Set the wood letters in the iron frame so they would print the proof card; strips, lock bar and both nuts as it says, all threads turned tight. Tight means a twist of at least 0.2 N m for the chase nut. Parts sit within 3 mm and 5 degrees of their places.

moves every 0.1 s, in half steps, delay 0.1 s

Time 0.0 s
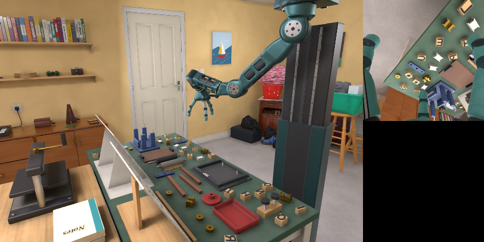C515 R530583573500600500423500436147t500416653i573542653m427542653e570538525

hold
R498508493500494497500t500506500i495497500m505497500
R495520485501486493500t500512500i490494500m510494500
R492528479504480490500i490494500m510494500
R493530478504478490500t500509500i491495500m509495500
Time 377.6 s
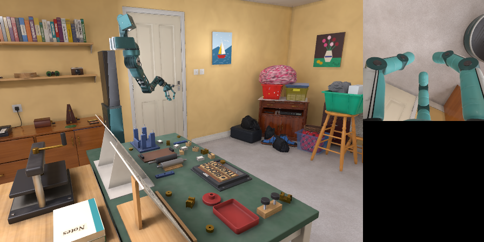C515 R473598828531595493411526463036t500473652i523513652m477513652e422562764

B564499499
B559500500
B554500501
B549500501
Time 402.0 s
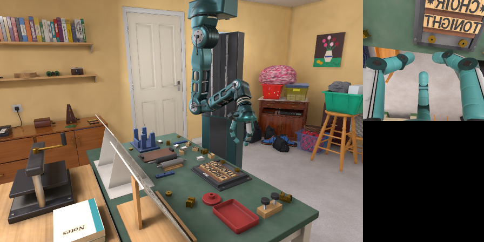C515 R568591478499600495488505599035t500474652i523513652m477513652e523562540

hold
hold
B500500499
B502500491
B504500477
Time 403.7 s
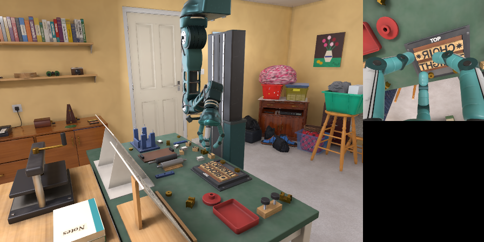C515 R528591467497600496530505595035t500474652i523513652m477513652e514562542

B487500484
B480500474
R501498501 B473501465
B466501456
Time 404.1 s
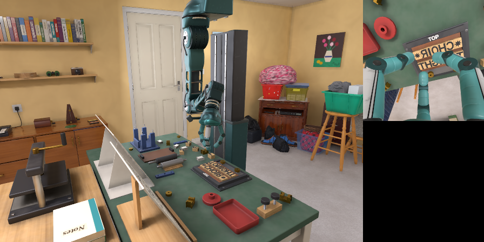C515 R530591470497600496534504594035t500474652i523513652m477513652e518562545

B460502449
B455502442
B451503436
R501500501 B446503431
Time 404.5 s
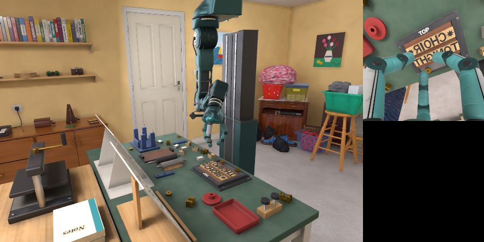C515 R534591478496600497547505588035t500474652i523513652m477513652e533562554

B442504427
B439504422
B437505418
B435505417
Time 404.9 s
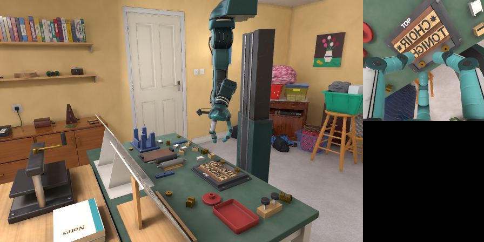C515 R544591491496600498567505574035t500474652i523513652m477513652e565562566

B434505417
B434505417
B435505416
B435505418
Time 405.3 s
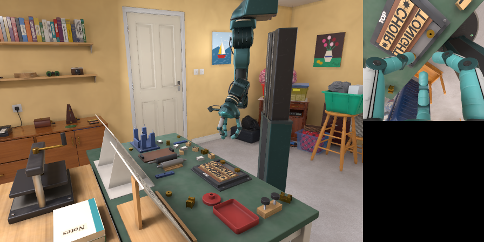C515 R556591499495600499582505558035t500474652i523513652m477513652e589562568

B437505420
B440505423
B444505428
B447504435
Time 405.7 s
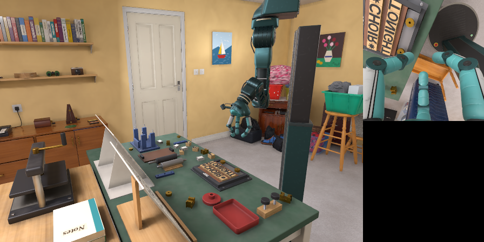C515 R570591506495600500593505536035t500474652i523513652m477513652e618562564

B452503442
B457503448
B463503453
R497500500 B469502461
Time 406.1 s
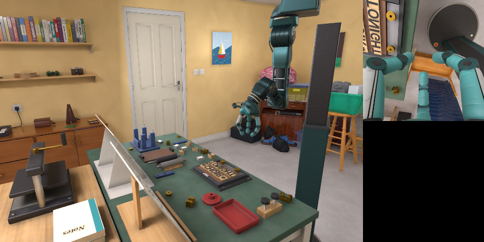C515 R582591508495600501598505519035t500474652i523513652m477513652e640562557

B475502471
B482501479
B489501487
R497500500 B495501494
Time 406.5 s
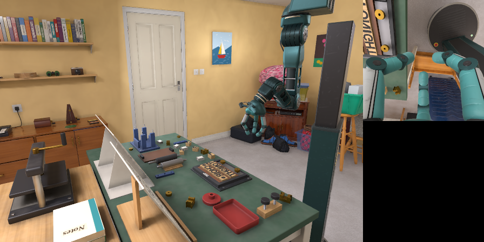C515 R589591508495600502599505509035t500474652i523513652m477513652e652562551

hold
hold
hold
hold
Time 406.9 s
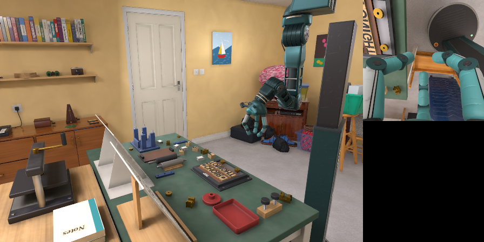C515 R589591508495600502600505509035t500474652i523513652m477513652e652562550

hold
hold
hold
R487516488500494500500t500502500i499499500m501499500 B500500500
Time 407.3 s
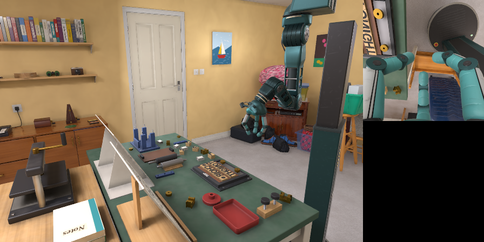C515 R589591508495600502600505508035t500474652i523513652m477513652e652562550

R471534472500488497500t500503500i496498499m504498499
R456550456500484497500t500501500i499499500m501499500
R446560444500480497500t500502499i496498499m503498499
R441568440500476497500t500499501i501501501m499501501
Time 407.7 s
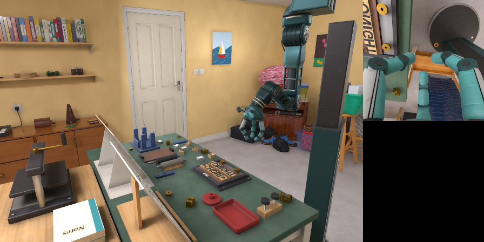C515 R582598501497600501598503517031t500476652i520512652m479512652e646562545

R440570438499476499500
R441568440497476497500t500499501
R444566442497478497500
R452556452499482499500
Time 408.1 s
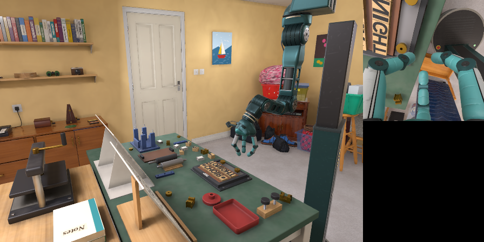C515 R570613488500600501594500534032t500475653i521512653m479512653e635561535

R464542462497486500500
R480522480
R494506495499496501500
hold
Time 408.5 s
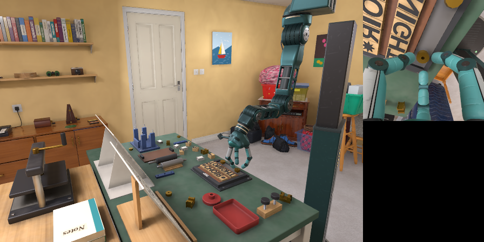C515 R563621482501600500591499541032t500475653i521512653m479512653e630560531

hold
hold
hold
R500512497
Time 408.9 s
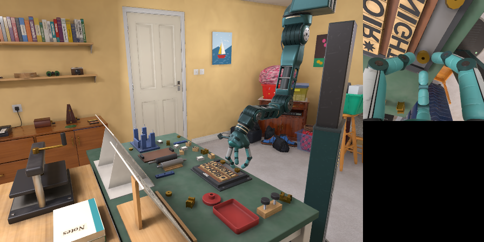C515 R563620482500600500591500542032t500475653i521512653m479512653e630560531

R503524497
R501526499
R500522500t500504500i497498500m503498500
Rt500506500i495497500m505497500
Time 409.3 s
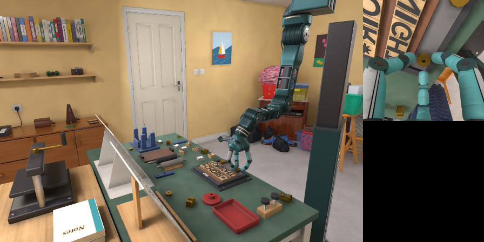C515 R564624482500600500591500542032t500475653i521512653m479512653e630560531

R500506500t500506500
R500504500500502500500t500504498i495497498m504498498
R501502501499506499500t500506497i491495495m508495496
Rt500501500i497498499m501499500
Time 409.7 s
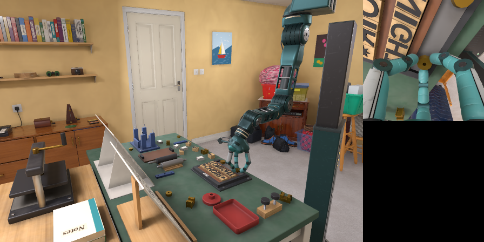C515 R563626482500600500591500542022t500481652i518510653m483510652e630560531

Rt500502500i496498499m502499500
Rt500506498i491495496m507496497
Rt500511495i485491492m513493493
Rt500508496i489493494m509495495
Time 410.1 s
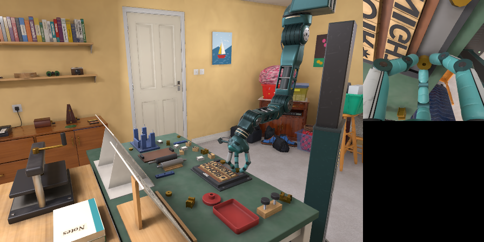C515 R563626482500600499592500540020t500482652i517510653m485509652e630560531

R500502500500518500500t500505498i492495497m505497498
R503502500501554499500t500505498i492495496m505497497
R503502500501584499500
R503502500500600500500i491494496m506496497
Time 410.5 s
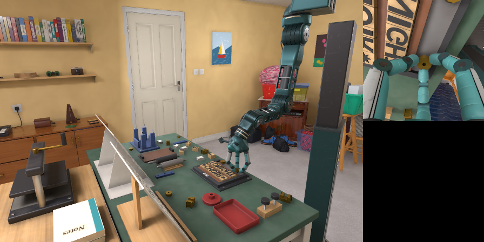C515 R563626482500600499599500516020t500482652i517510653m485508652e628560528

R503502500501606501500t500507497i490494495
R503502500501610499500t500508497i489493495m508495496
R503500500501610499500i489493495
R503500500501610499500t500509496
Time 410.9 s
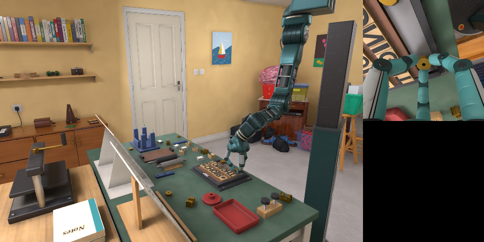C515 R563626482500600499588500452019t500481652i517510652m485509651e624557521

R503500497501610499500i490493495m508495496
R503500497501610499500
R503500497501610499500t500508497i491493495
R503500497500610497500
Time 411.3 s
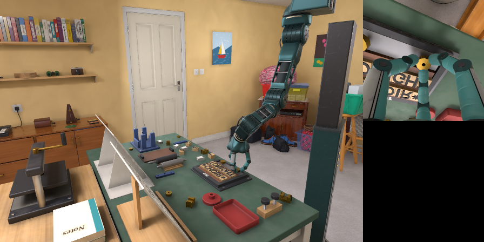C515 R563626482499600499527500404019t500482652i516509652m485509651e613549510

R503500497500610497500i491493495m507495496
R503500497499610499500i491493496m507495497
R503500497499610499500i492493496m507495497
R503500497499610499500i492493496m507494497
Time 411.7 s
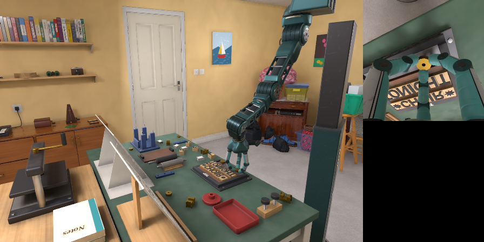C515 R563626482499600500450500413019t500482652i516509652m485509651e600540505

R501500496499610499500i492493496m508494496
R501500496499610499500t500507497i492494496m507494496
R501500496499610499500t500506497i493494496m507495496
R501500496497610500500i493494497m506495497
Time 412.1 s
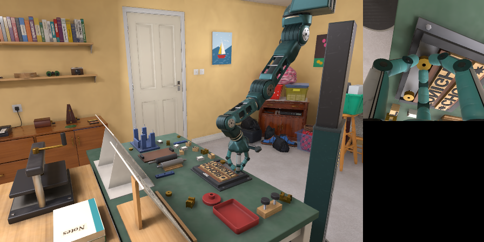C515 R563626482499600502401500485019t500482652i516509652m485509652e597541513

R500500494497610500500i494494497m506495497
R498500496497610500500i492494496m507494496
R498500496497610500500t500507497i491493495m508493496
R500500497496610502500i491493495m508493495
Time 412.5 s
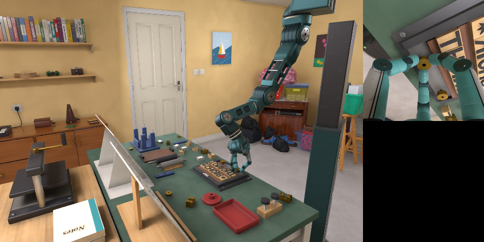C515 R563626482500600502414499552020t500482652i517510652m484509652e603548520

R500500497497610503500t500508497i491492495m508493495
R500500497499610501500i490492495m508493496
R500500497499608501500i490492495m508493496
R499500499499608501500i490492495m508493496
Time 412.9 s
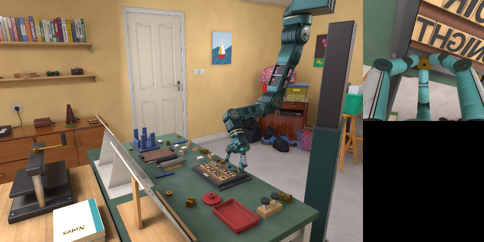C515 R564626482501600501477499597019t500482652i517510652m485509651e617557529

R499500499499600501500t500505498i493494496m506495497
R500500497499562501500t500502499i498498499m502499499
R500500500499524501500t500499500i501500500m499500500
R500500500i501500500m498501500
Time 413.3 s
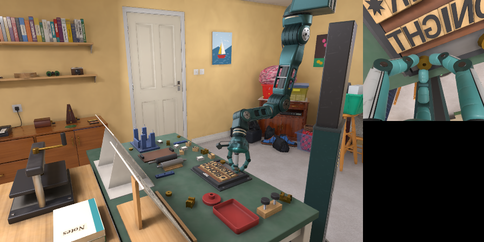C515 R563626482500600500543500590020t500482652i518510653m485509652e627560532

R500500500500498500500t500498500i501501500m498501500
Rt500497500i502501500m498501500
Rt500496500i503501500m497502500
Rt500496500m498501500
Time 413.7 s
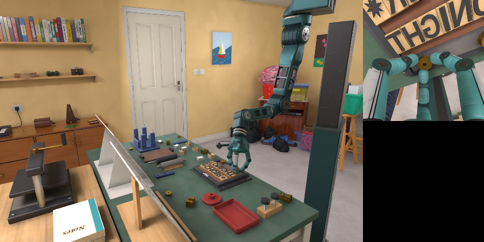C515 R563626482500600500543500590024t500481652i519511653m483510652e627560532

Rt500496501
R500500500500490500500
R500502500500452500500t500498500
R500502500501412499500t500498500
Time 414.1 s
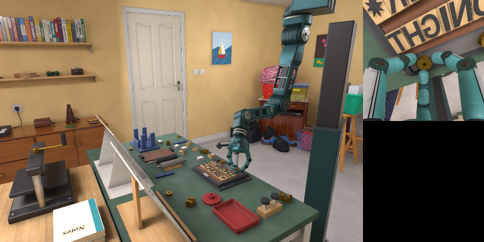C515 R563626482500600500540500592029t500477652i521512653m481511652e626560532

R500502500501392499500
R499500499500390500500
R499500499500390500500t500501500m499501500
R499500499499390499500i501501500
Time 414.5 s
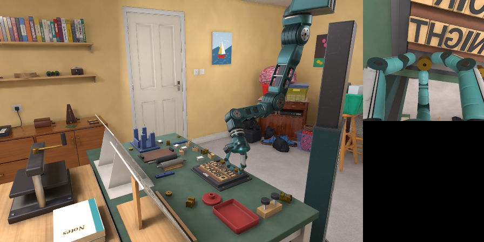C515 R564626482500600501471499596030t500475652i520512652m481511652e616556528

R499500499500390497500
R499500499501390499500i503502501
R499500499501390499500i504502501
R499500499501390499500
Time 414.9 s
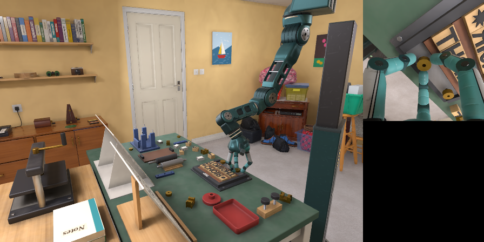C515 R563626482499600499407500538029t500477652i519511651m480512652e600546518

R503500500503390500500
R503500500503390500500i504502502
R501500501503390500500
R501500501501390501500
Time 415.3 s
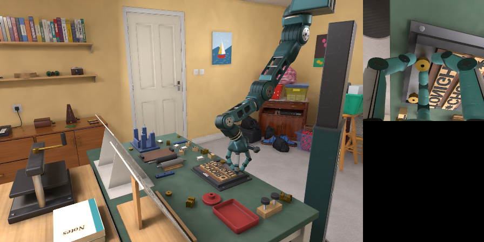C515 R563626481500600499408500460030t500477652i521512652m480512652e595537507

R501500501501390501500i501500500
R501500501501390501500i498499499
R500500500501390501500t500499501m499501501
R500502500501390501500
